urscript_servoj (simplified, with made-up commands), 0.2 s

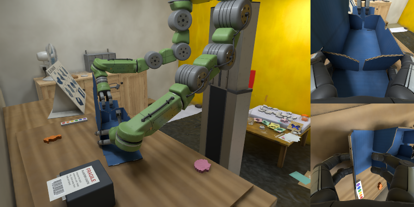R joints 12 -3 67 29 73 -120 -55, 544 -155 53, 3 54 -84, 5 84 54, 39, tips 19 -28 131, 18 28 131, -18 27 131, -18 -28 131. L joints 16 24 32 15 102 -122 17, 558 108 42, -5 -90 -42, -100 5 1, 126, tips 19 83 138, 18 -82 141, -18 -77 143, -18 72 146. Torso joints 770. Base. Camera 719 850 442, -39 -86 -34, -91 42 -2
right: servoj([0.2021, -0.0533, 1.1726, 0.4992, 1.2816, -2.0902, -0.9557])
right: rq_move(175)
right: set_thumb([0.019, -0.028, 0.131])
right: set_index([0.018, 0.028, 0.131])
right: set_middle([-0.018, 0.027, 0.131])
right: set_ring([-0.018, -0.028, 0.131])
left: servoj([0.2731, 0.4234, 0.5644, 0.2640, 1.7803, -2.1252, 0.3053])
left: rq_move(0)
left: set_thumb([0.019, 0.083, 0.138])
left: set_index([0.018, -0.082, 0.141])
left: set_middle([-0.018, -0.077, 0.143])
left: set_ring([-0.018, 0.072, 0.146])
set_torso([0.770])
set_base([0.000, 0.000, 0.0000])

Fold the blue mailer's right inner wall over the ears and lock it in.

right: servoj([0.1695, -0.0880, 1.2677, 0.4949, 1.3297, -2.1349, -0.8668])
right: set_thumb([0.018, -0.028, 0.131])
right: set_index([0.018, 0.028, 0.130])
right: set_middle([-0.018, 0.028, 0.130])
left: servoj([0.2732, 0.4199, 0.5626, 0.2675, 1.7787, -2.1218, 0.2977])
left: set_thumb([0.019, 0.084, 0.138])
left: set_index([0.018, -0.076, 0.143])
left: set_middle([-0.018, -0.064, 0.148])
left: set_ring([-0.018, 0.052, 0.151])
set_base([0.000, 0.000, 0.0004])
